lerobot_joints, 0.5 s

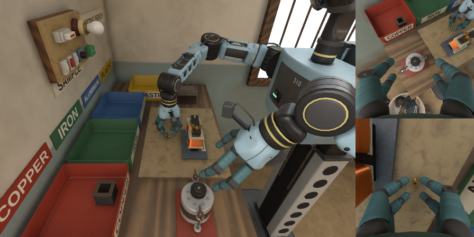R joints 98 20 -108 80 100 -76 46, 521 -65 50, 0 0 -100, 98 21 0, 21, tips 19 -18 131, 19 18 131, -19 18 131, -19 -18 131. L joints 83 93 -56 129 -76 79 -82, 418 290 250, 45 -29 -85, -53 -85 1, 80, tips 19 48 131, 19 -48 131, -19 -48 131, -19 48 131. Torso joints 670. Base. Camera 535 562 564, -7 -81 -58, -100 5 4
{"right_j1.pos": 98.0, "right_j2.pos": 19.6, "right_j3.pos": -108.0, "right_j4.pos": 79.7, "right_j5.pos": 100.2, "right_j6.pos": -76.2, "right_j7.pos": 45.6, "right_grip.pos": 18, "right_thumb_x.pos": 18.7, "right_thumb_y.pos": -18.4, "right_thumb_z.pos": 131.3, "right_index_x.pos": 18.6, "right_index_y.pos": 18.4, "right_index_z.pos": 131.3, "right_middle_x.pos": -18.6, "right_middle_y.pos": 18.2, "right_middle_z.pos": 130.9, "right_ring_x.pos": -18.6, "right_ring_y.pos": -17.9, "right_ring_z.pos": 131.4, "left_j1.pos": 82.8, "left_j2.pos": 92.6, "left_j3.pos": -55.6, "left_j4.pos": 129.0, "left_j5.pos": -75.9, "left_j6.pos": 78.6, "left_j7.pos": -82.2, "left_grip.pos": 72, "left_thumb_x.pos": 18.6, "left_thumb_y.pos": 48.1, "left_thumb_z.pos": 130.9, "left_index_x.pos": 18.6, "left_index_y.pos": -48.0, "left_index_z.pos": 131.3, "left_middle_x.pos": -18.6, "left_middle_y.pos": -48.0, "left_middle_z.pos": 131.2, "left_ring_x.pos": -18.6, "left_ring_y.pos": 48.0, "left_ring_z.pos": 131.3, "t1.pos": 670.2, "forward.pos": 0.0, "left.pos": 0.0, "turn_left.pos": 0.0}

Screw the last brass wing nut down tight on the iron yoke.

{"right_j1.pos": 96.4, "right_j2.pos": 19.3, "right_j3.pos": -108.5, "right_j4.pos": 78.8, "right_j5.pos": 99.2, "right_j6.pos": -75.0, "right_j7.pos": 44.1, "right_grip.pos": 1, "right_thumb_x.pos": 18.7, "right_thumb_y.pos": -7.6, "right_thumb_z.pos": 131.3, "right_index_x.pos": 18.6, "right_index_y.pos": 8.1, "right_index_z.pos": 131.4, "right_middle_x.pos": -18.6, "right_middle_y.pos": 9.7, "right_middle_z.pos": 130.9, "right_ring_x.pos": -18.6, "right_ring_y.pos": -7.6, "right_ring_z.pos": 131.5, "left_j1.pos": 82.8, "left_j2.pos": 92.6, "left_j3.pos": -55.6, "left_j4.pos": 129.0, "left_j5.pos": -75.9, "left_j6.pos": 78.6, "left_j7.pos": -82.2, "left_grip.pos": 71, "left_thumb_x.pos": 18.6, "left_thumb_y.pos": 48.7, "left_thumb_z.pos": 130.8, "left_index_x.pos": 18.6, "left_index_y.pos": -47.8, "left_index_z.pos": 131.4, "left_middle_x.pos": -18.6, "left_middle_y.pos": -48.8, "left_middle_z.pos": 131.0, "left_ring_x.pos": -18.6, "left_ring_y.pos": 48.3, "left_ring_z.pos": 131.3, "t1.pos": 670.2, "forward.pos": 0.0, "left.pos": -0.2, "turn_left.pos": 0.0}
